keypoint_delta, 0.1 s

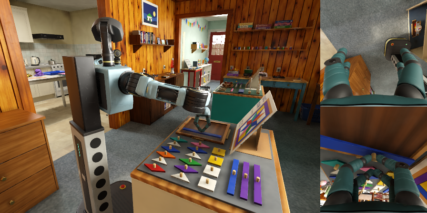R 243 438 906, -5 95 -29, 98 0 -18, 7, tips 19 -11 130, 19 12 130, -19 6 129, -19 -6 129. L -361 243 1489, 0 100 0, 68 0 -74, 112, tips 19 66 131, 19 -66 131, -19 -66 131, -19 66 131. Base. Camera 504, 0 31 95, 100 0 0

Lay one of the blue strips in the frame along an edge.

R499503497506501499493501502t500507497i500488495m500494497r500506496 L500500500500500500500500500 B500500500
